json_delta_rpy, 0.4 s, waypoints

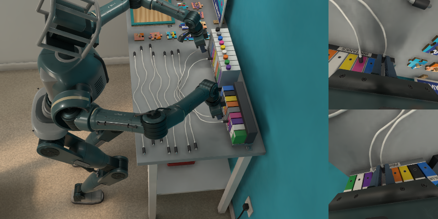R 634 -152 54, 34 0 -94, -1 100 0, 11. L 633 255 53, 35 1 -94, -2 100 0, 11. Base. Camera 260 -1014 1348, 9 57 -81, 99 -11 3

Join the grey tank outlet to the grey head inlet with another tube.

{"right": {"position": {"x": 10.3, "y": 0.2, "z": -0.8}, "grip": 0.00}, "left": {"position": {"x": 12.9, "y": 0.7, "z": 0.3}, "grip": 0.00}, "base": {"forward": 0.1, "left": 0.0, "turn_left": 0.0}}
